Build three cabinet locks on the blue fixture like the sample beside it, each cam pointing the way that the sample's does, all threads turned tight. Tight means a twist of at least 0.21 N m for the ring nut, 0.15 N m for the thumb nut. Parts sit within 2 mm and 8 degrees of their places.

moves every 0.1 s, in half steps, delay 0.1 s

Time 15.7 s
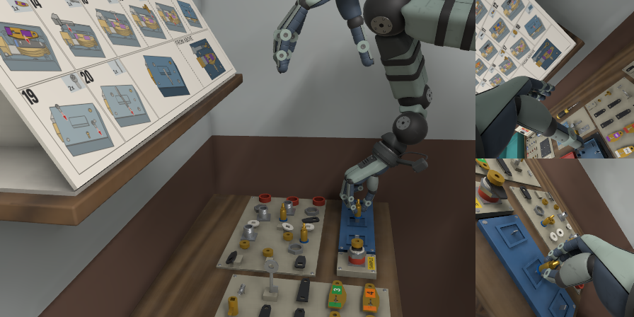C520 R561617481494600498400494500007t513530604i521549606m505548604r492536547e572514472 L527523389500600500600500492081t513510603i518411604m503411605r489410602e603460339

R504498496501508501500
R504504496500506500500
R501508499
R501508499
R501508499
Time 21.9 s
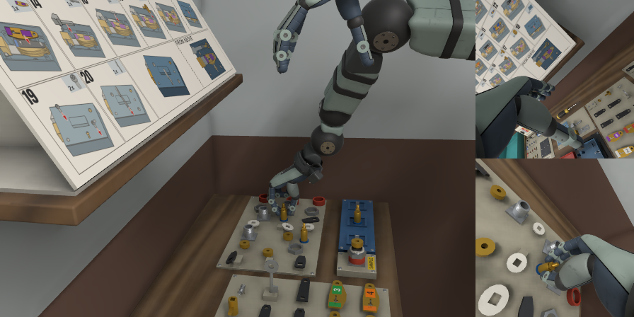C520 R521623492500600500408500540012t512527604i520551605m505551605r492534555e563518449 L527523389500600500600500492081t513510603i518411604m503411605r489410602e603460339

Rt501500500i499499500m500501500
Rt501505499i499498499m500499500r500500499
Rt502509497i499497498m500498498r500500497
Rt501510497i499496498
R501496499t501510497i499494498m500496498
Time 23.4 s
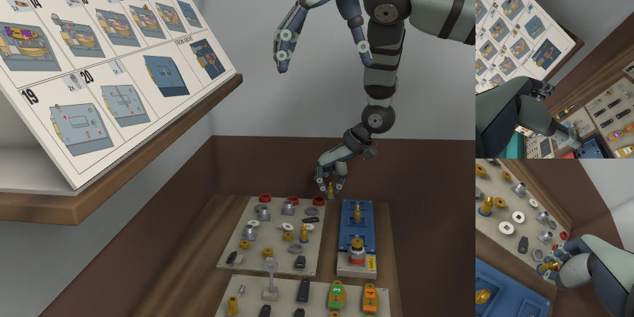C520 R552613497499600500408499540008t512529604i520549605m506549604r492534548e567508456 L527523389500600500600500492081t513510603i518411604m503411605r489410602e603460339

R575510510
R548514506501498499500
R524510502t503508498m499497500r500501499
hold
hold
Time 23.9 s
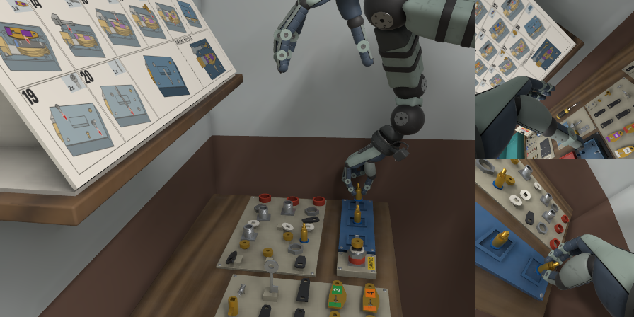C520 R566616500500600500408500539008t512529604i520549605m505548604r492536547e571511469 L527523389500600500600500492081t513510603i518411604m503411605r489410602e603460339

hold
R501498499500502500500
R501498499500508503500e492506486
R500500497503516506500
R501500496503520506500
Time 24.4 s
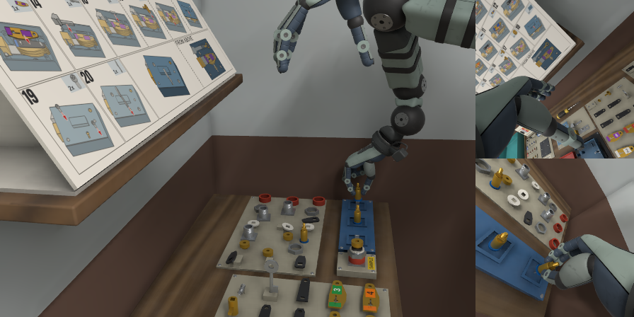C520 R566616500499600501410499543007t513529604i520549605m505548605r492536547e570512468 L527522389500600500600500492081t513510603i518411604m503411605r489410602e603460339

R501500496503520506500
R501502499
R504508499501504501500
R504510499
R503508500
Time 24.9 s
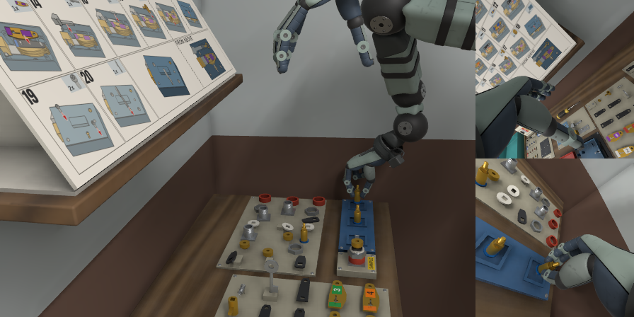C520 R565617500495600503415495553007t513529604i520549605m505547605r492536547e569513465 L527523389500600500600500492081t513510603i518411604m503411605r489410602e603460339

R501498499t501509497i499493498
Rt501510497m500498499
hold
hold
hold
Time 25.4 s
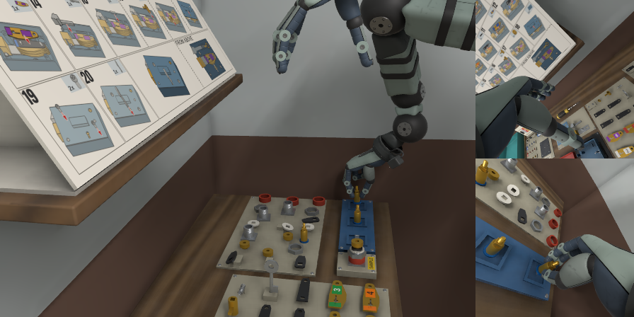C520 R565618500496600503415495553007t512530604i521549606m505548605r492536547e568513465 L526523389500600500600500492081t513510603i518411604m503411605r489410602e602460339

hold
R504496499t502507498m500498499
R503494500
R503494500499502501500
R504494499494508506500
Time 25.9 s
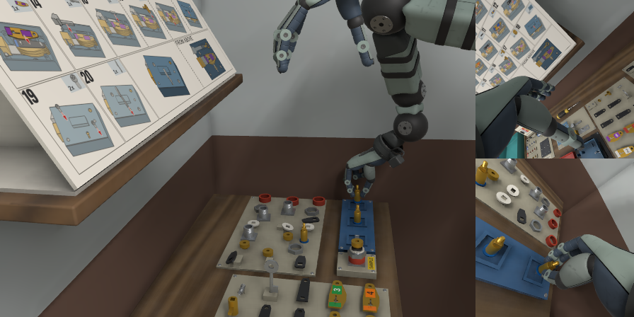C520 R566617500495600503415495553007t512529604i521549606m505548605r492536547e569513465 L527523389500600500600500492081t513510603i518411604m503411605r489410602e603460339

R509498497493512510500
R506502497496508507500
R504506499
R501508499
R501508499
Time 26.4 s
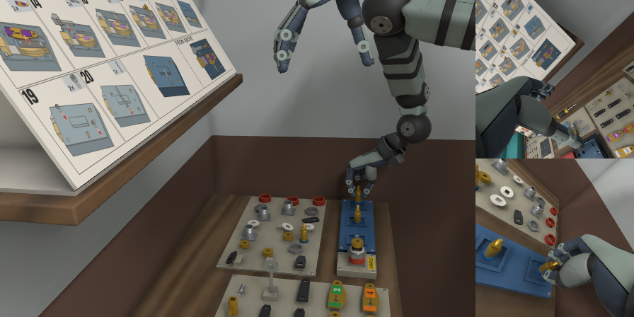C520 R566618500491600499419493558007t512529604i521549606m505548605r492536547e570513468 L527523389500600500600500492081t513510603i518411604m503411605r489410602e603460339

R503506497
R504506499
R504508499
R503506497
R503502497
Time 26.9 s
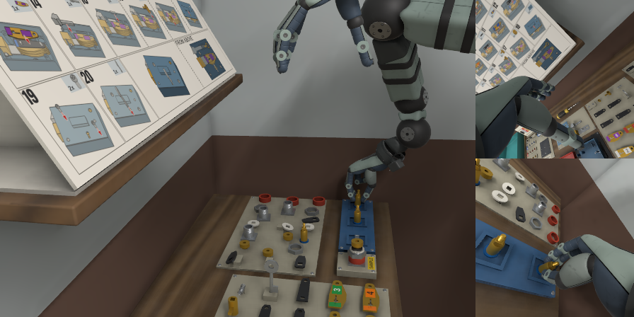C520 R566621500491600499419493558007t512529604i521549606m505548605r492536547e570516469 L527523389500600500600500492081t513510603i518411604m503411605r489410602e603460339

hold
hold
Rt501506498i498494498
Rt500502500i500498500m500499500
Rt500499500i500501500m500501500
hold
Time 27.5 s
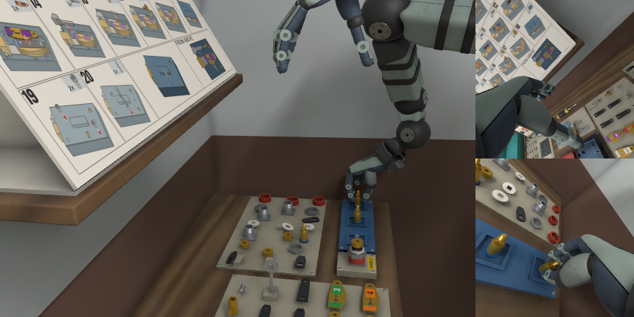C520 R566621500491600499419493558007t512529604i520550606m505548605r492536547e569516469 L527523389500600500600500492081t513510603i518411604m503411605r489410602e603459339

Rt500499500m500501500
Rt500498500i500501500m500501500
Rt500496500i500503500m500504500
Ri500504500m500504500
Rt500499500i500503499
R501498499t501500500i499502499m500502500r500499502
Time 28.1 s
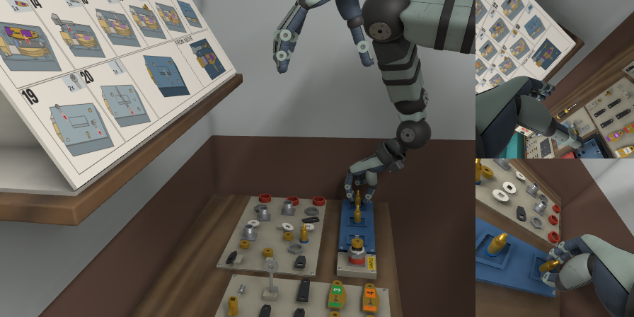C520 R566621500491600499419493558016t511525604i521554606m505553605r492536547e569516469 L527523389500600500600500492081t513510603i518411604m503411605r489410602e603460339

R501494499t501499500r500498505
R501476499m500501500r500498506
R497454494500498500500t500497500i500502500m501503500r500499505
R482440479501484499500t500496500i500503500m501504500r500500504
R463440463503468497500
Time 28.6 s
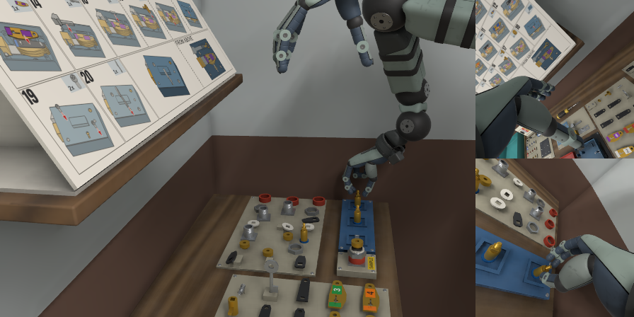C520 R565614499491600499418493557020t512524604i520556605m505555605r492534553e570512468 L527523389500600500600500492081t513510603i518411604m503411605r489410602e603460339

R441460446504454496500m500502500
R426482433504442496500r500500501
R420496427504438496500
R420502427503438497500e483510452
R420508427501438496500
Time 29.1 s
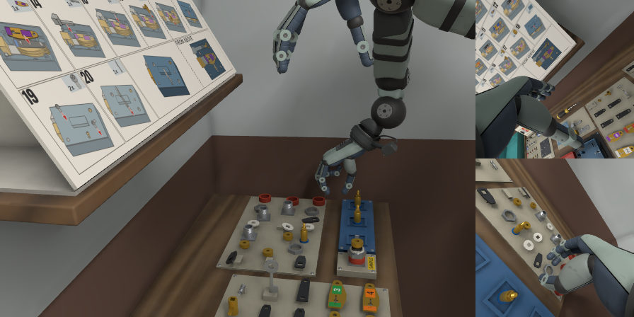C520 R547608483496600500401496511025t512521604i520558605m505558605r492534555e569503456 L527523389500600500600500492081t513510603i518411604m503411605r489410602e602460339

R424514429501438496500
R435520440501438496500
R451520453500444497500
R475512474500466497500
R493504493500490500500
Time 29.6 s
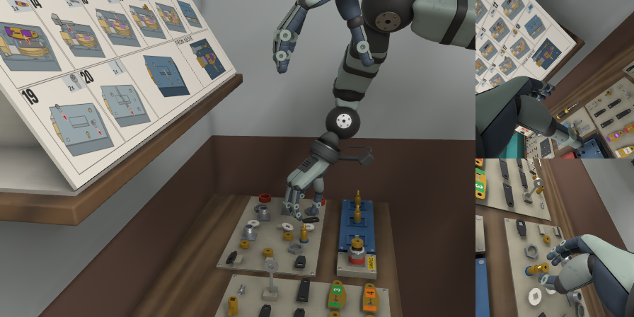C520 R531612467500600500408500460025t512521604i520558605m505558605r492534555e565510450 L527523389500600500600500492081t513510603i518411604m503411605r489410602e603459339

hold
hold
R504514499
R503532500
R501538499
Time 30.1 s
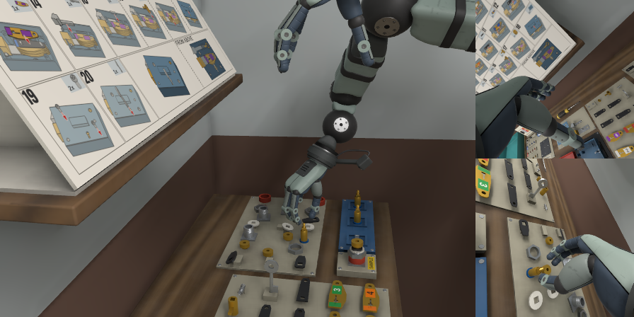C520 R530615467500600500410500456025t512521604i520558605m505558605r492534555e565512450 L527522389500600500600500492081t513510603i518411604m503411605r489410602e603459339

R503534500
R503524500
R503514497
R501506499
R501502499
